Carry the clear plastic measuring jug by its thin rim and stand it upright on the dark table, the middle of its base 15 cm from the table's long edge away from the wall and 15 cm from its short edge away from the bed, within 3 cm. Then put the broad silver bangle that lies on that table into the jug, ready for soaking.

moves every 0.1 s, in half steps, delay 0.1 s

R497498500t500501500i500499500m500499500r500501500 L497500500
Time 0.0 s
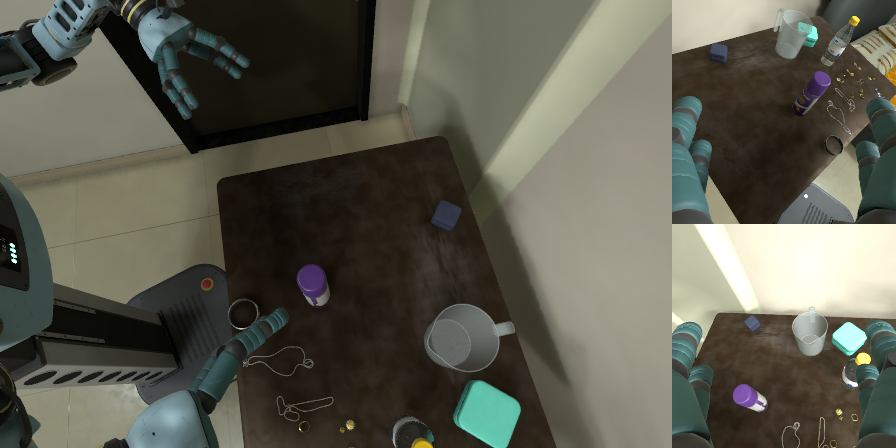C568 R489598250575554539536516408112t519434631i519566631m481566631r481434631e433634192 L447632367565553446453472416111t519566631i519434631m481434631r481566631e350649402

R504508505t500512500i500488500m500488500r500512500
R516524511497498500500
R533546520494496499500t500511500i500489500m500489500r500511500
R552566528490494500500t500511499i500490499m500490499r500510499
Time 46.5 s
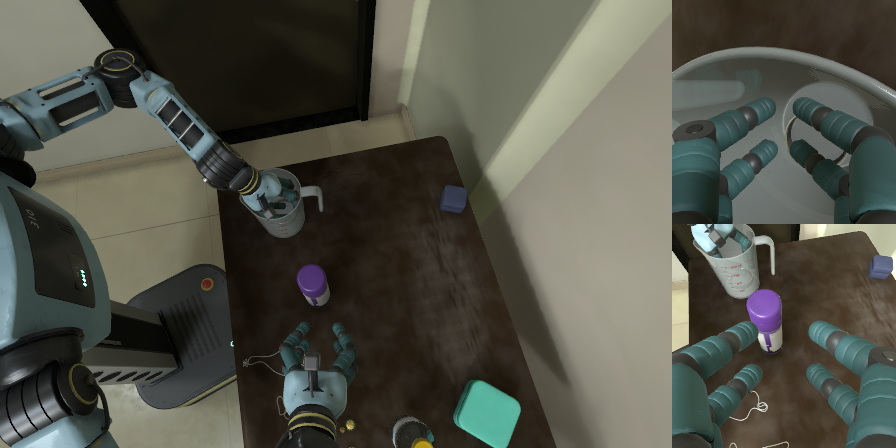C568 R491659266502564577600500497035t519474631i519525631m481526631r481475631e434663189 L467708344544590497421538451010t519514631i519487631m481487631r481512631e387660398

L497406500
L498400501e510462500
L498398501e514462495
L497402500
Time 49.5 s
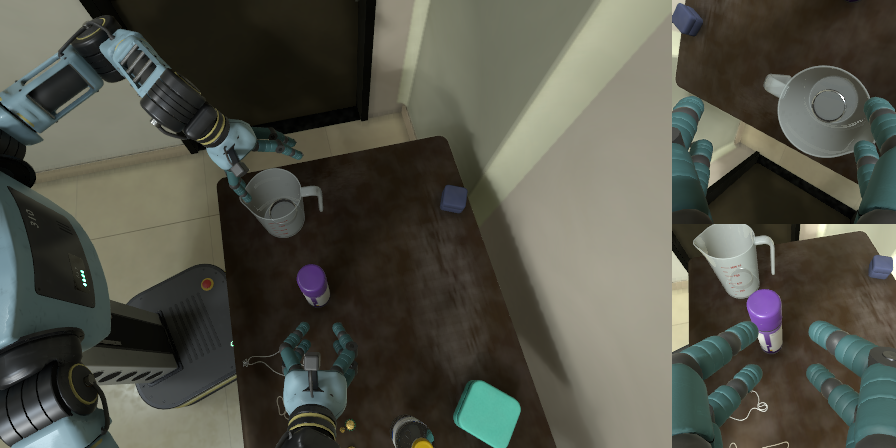C568 R491659266502564577600500497035t519474631i519525631m481526631r481475631e434663189 L464665344544590497421538451111t519565631i519435631m481434631r481565631e389642397

L496500501i500499500
hold
hold
hold
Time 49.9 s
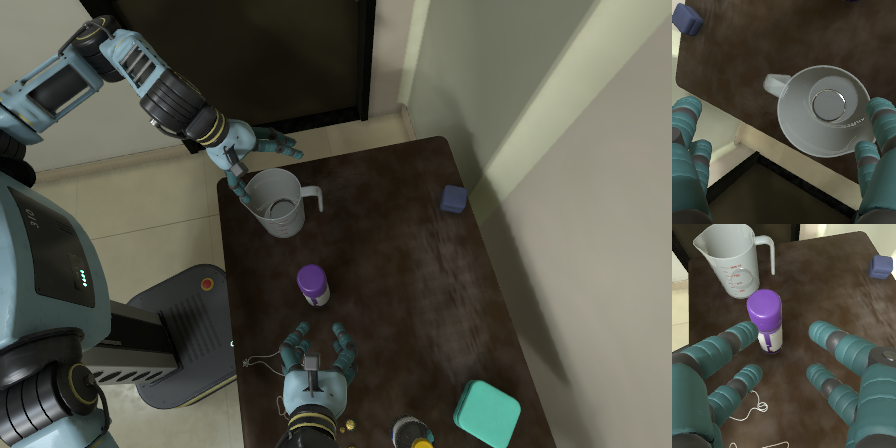C568 R491659266502564577600500497035t519474631i519525631m481526631r481475631e434663189 L464665344544590497421538451111t519566631i519434631m481434631r481565631e389642397

hold
hold
hold
hold
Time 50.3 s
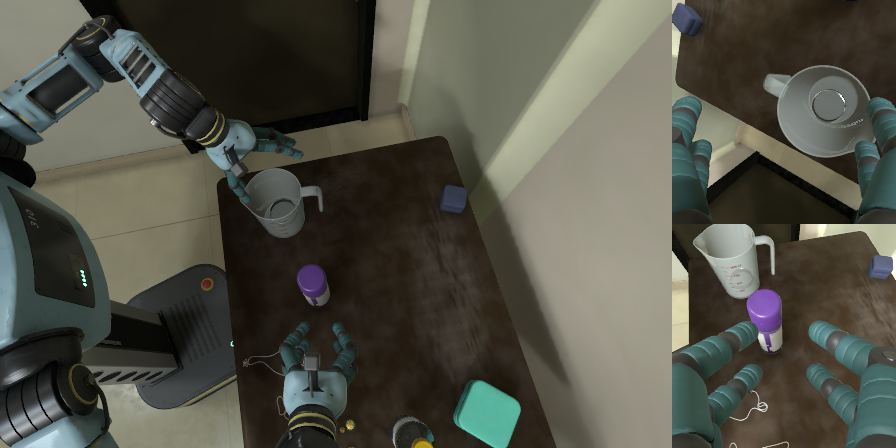C568 R491659266502564577600500497035t519474631i519525631m481526631r481475631e434663189 L464665344544590497421538451111t519566631i519434631m481434631r481565631e389642397

done
